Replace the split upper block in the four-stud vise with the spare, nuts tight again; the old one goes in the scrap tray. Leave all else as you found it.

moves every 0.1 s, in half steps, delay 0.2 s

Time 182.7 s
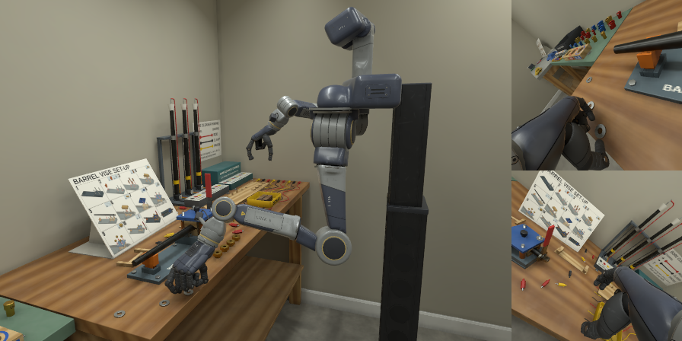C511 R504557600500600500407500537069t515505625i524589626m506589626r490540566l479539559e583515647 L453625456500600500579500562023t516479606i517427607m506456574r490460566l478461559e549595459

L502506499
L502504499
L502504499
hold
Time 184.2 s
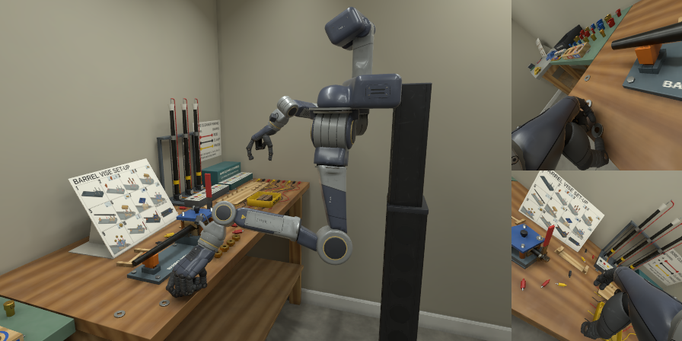C511 R504557600500600500407500537069t515505625i524589626m506589626r490540566l479539559e583515647 L453627456500600500579500562017t517475606i518432608m506456574r490460566l478461559e550595461

Lt500498500
Lt500497500i500504500
L502502499t500496500i500502500
Lt500499500
Lt501497499i501503499m500500498r500500498l501499498
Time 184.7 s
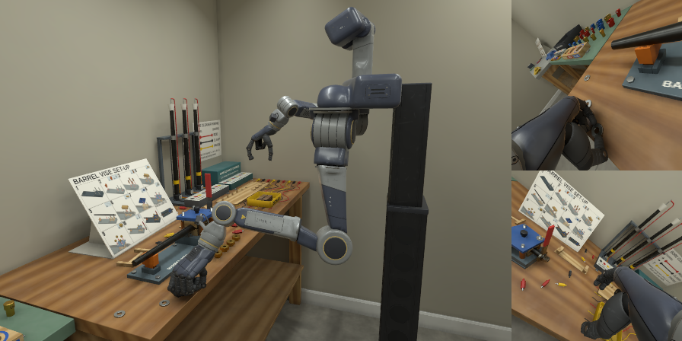C511 R504557600500600500407500537069t515505625i524589626m506589626r490540566l479539559e583515647 L453627456500600500579500562012t517473607i518436608m506456574r490460566l478461559e550595461

Lm500500497r500500497
Lt501497499i501505499m500500497r500500497l501500497
Lt500497499m500500497r500500497l500500498
hold
Li500505498m500500497r500500497l500500498
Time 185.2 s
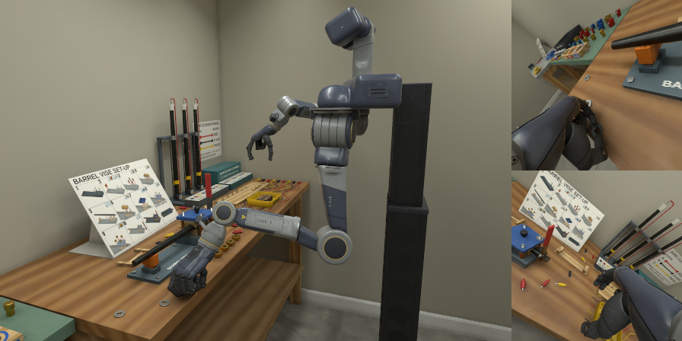C511 R504557600500600500407500537069t515505625i524589626m506589626r490540566l479539559e582515647 L453627456500600500579500562011t518472606i518436608m506456571r490460563l479460557e550595461

L502498499
L502492499m500500497r500499498l500499498
L501486497
L501482497t500496498i501506497m500499498r500499498l500499498
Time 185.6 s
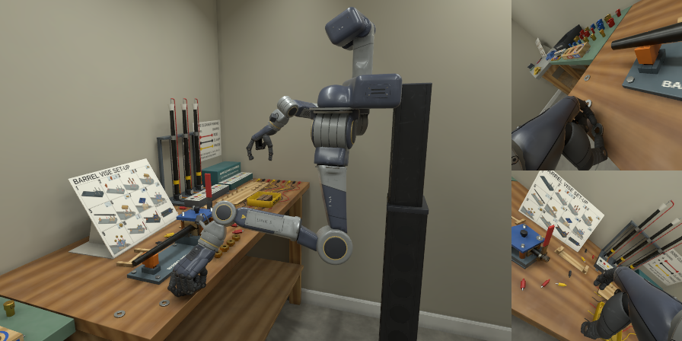C511 R504558600500600500407500537069t515505625i524589626m506589626r490540566l479539559e582515647 L453627456500600500579500562011t517472607i518436608m506456568r490460560l479461555e550595461

L502478499m500499498
L503474501
L501462504500504500500m500500498r500499498l500499499
L503444510500510500500
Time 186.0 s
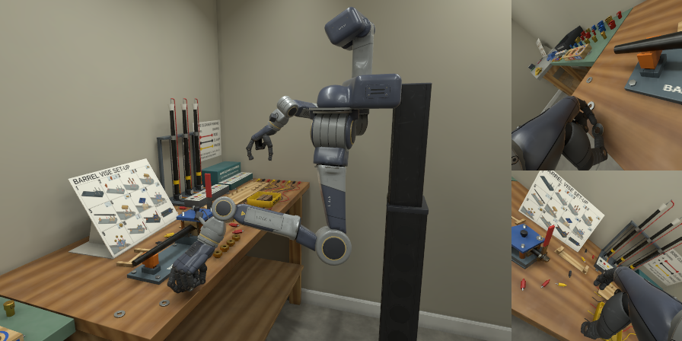C511 R504557600500600500407500537069t515505625i524589626m506589626r490540566l479539559e583515647 L453624456500600500579500562011t517472607i518436608m506455565r490459558l478459553e549595459

L505436530502518499500
L507436561502528499500i501506498r499499499l500500499e471488467
L504442585500534500500
L503450596500536500500
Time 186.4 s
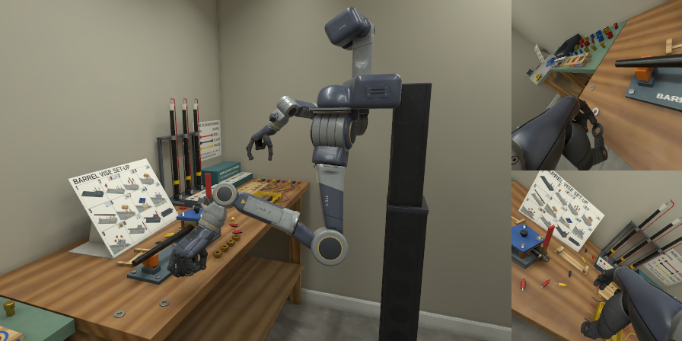C511 R504557600500600500407500537069t515505625i524589626m506589626r490540566l479539559e583515647 L453613459500600500583500556011t517472607i518436608m506455563r490458557l478458552e545593455

L502456600500536500500
L501458598502536499500e437478480
L501458598502536499500e430474484
L501458598502538499500e425470496
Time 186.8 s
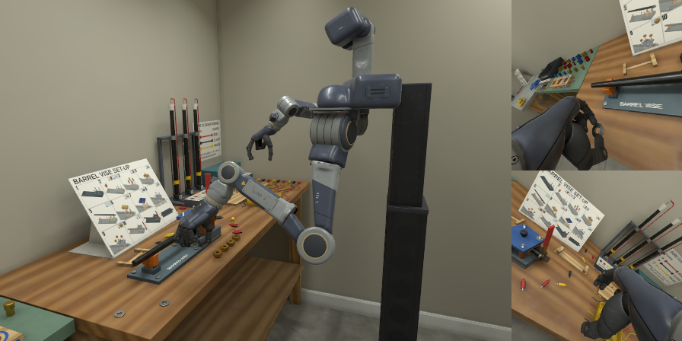C511 R504557600500600500407500537069t515505625i524589626m506589626r490540566l479539559e582515647 L454603477500600500594500535011t517472607i518436608m506455563r490458556l478458551e536590450

L502460600502536499500e425470507
L503468602500532500500e426470519
L504480606500526500500e434474531
L504490608502522499500e441476539
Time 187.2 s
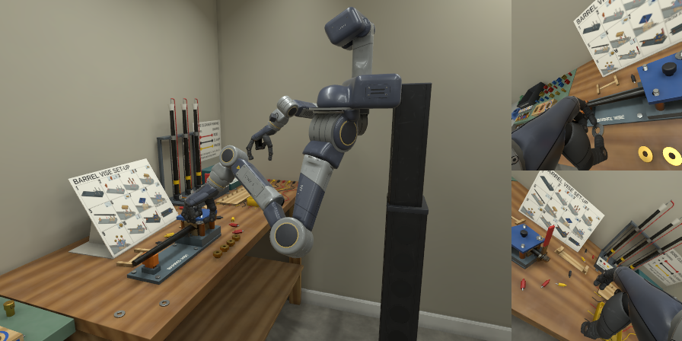C511 R504557600500600500407500537069t515505625i524589626m506589626r490540566l479539559e583515647 L455592502500600500600500504011t517472607i518436608m506455563r490458556l478458551e520584449

L504496606503520501500e447478544
L503498604503520501500e450478549
L503498597502520499500e457476551
L504498587502516499500e467478548
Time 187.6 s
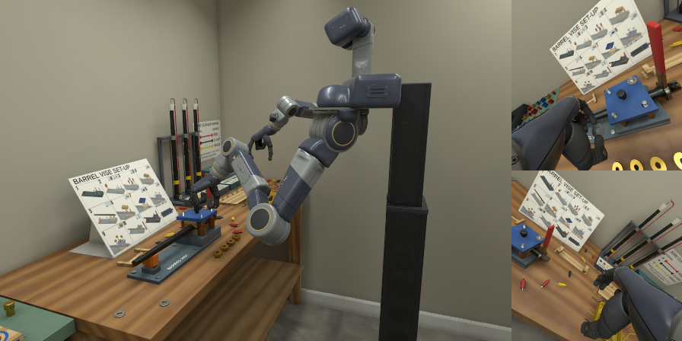C511 R504558600500600500407500537069t515505625i524589626m506589626r490540566l479539559e583515647 L455590525500600500599500486011t517472607i518436608m506455563r490458556l478458551e506578458

L504506568503512501500e478486538
L502516547501510502500
L503522529
L501520510
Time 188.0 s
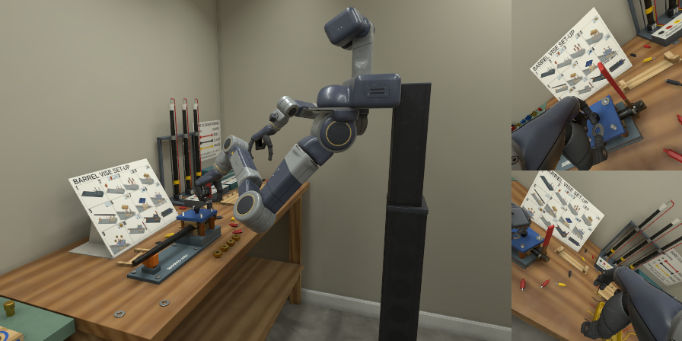C511 R504558600500600500407500537069t515505625i524589626m506589626r490540566l479539559e583515647 L456590545501600500597499474011t517472607i518436608m506455563r490458556l478458551e498574469

L502516499
hold
hold
hold
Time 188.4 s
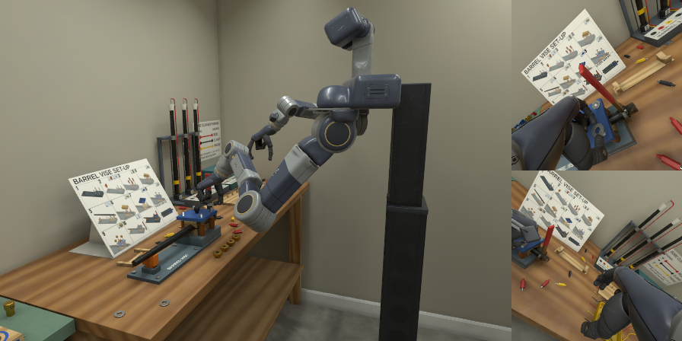C511 R504558600500600500407500537069t515505625i524589626m506589626r490540566l479539559e583515647 L456595549500600500596500472011t517472607i518436608m506455563r490458556l478458551e499574471

L501500497
L501502497
L499504498
L499506498
L501506497
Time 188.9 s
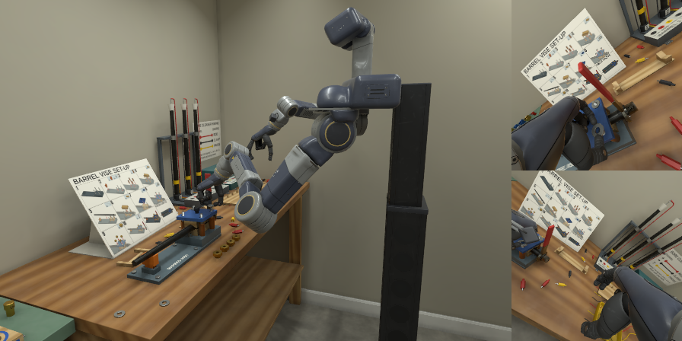C511 R504558600500600500407500537069t515505625i524589626m506589626r490540566l479539559e583515647 L456595549500600500596500472011t517472607i518436608m506455563r490458556l478458551e499575470

L501504497
L502504499
L502504499
L501506497
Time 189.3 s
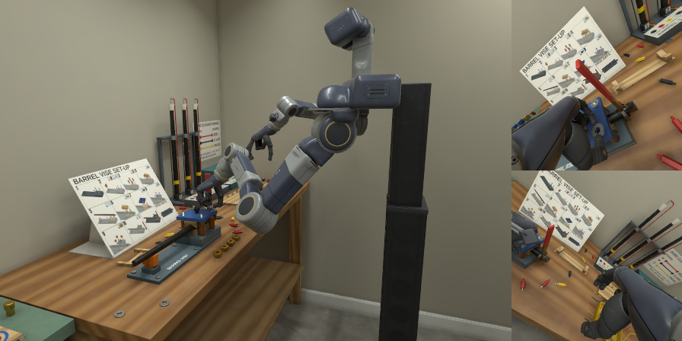C511 R504558600500600500407500537069t515505625i524589626m506589626r490540566l479539559e583515647 L456597548500600500596500472011t517472607i518436608m506455563r490458556l478458551e500575470

L501508497
L501510497
L501508497
L501506497
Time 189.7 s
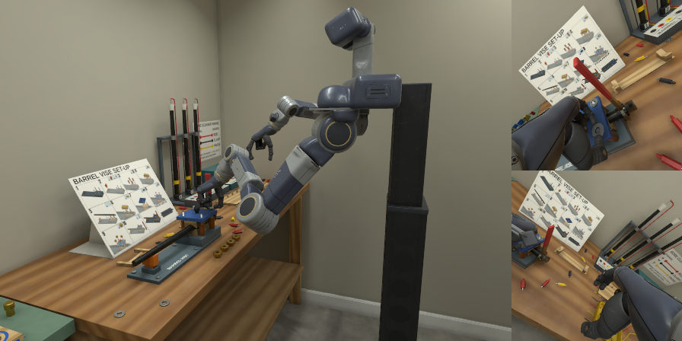C511 R504557600500600500407500537069t515505625i524589626m506589626r490540566l479539559e583515647 L456598549500600500596500471011t517472607i518436608m506455563r490458556l478458551e500576470

L501504497
L501502497
hold
hold
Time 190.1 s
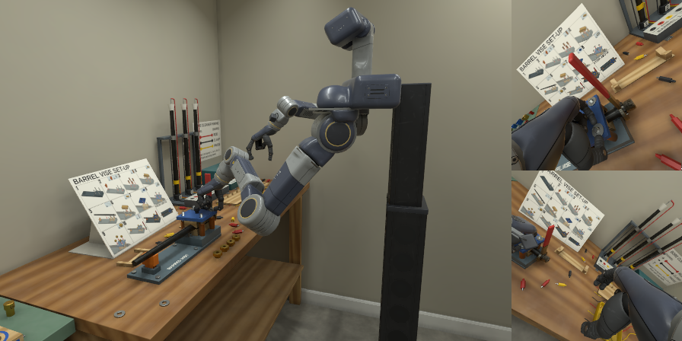C511 R504558600500600500407500537069t515505625i524589626m506589626r490540566l479539559e583515647 L456600549500600500596500472011t517472607i518436608m506455563r490458556l478458551e501577470

hold
Lt499497498i501505498
Lt500499499i501502499
L501502497t500501500i500499500
Lt500503500i500498500
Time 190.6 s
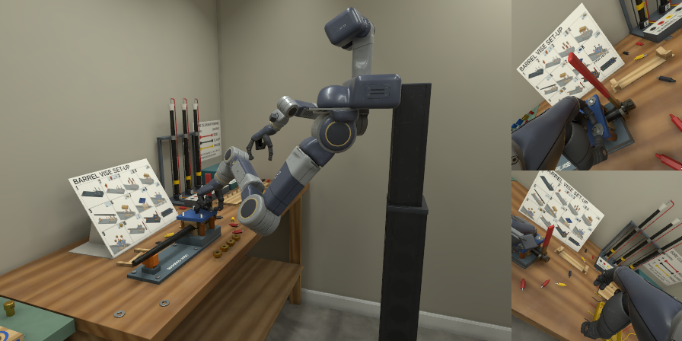C511 R504558600500600500407500537069t515505625i524589626m506589626r490540566l479539559e583515647 L456600549500600500596500472011t517472607i518436608m506455563r490458556l478458551e501577470

Lt500504501i499496500
Lt499505500i499495500
Lt499506500i498491499m500501505r500500503l501501504
L502498499t499506499i499492499m500500506r500501504l500501503
